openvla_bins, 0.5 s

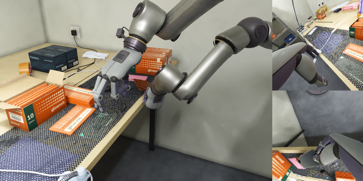R 54 4 935, -31 -30 90, 3 95 32, 0, tips 18 43 136, 23 58 137, 6 54 137, -11 28 71. L -65 24 644, -5 87 49, 64 -35 69, 88, tips 16 1 137, 27 -104 138, 5 -104 138, -11 -30 88. Camera 469, 0 -89 -45

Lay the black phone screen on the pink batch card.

128 99 131 129 99 112 0 128 128 128 128 128 128 128 128 128 128 128 128 128 128 128 128 128 128 213 128 128 128 128 128 128 128 128 128 128 128 128
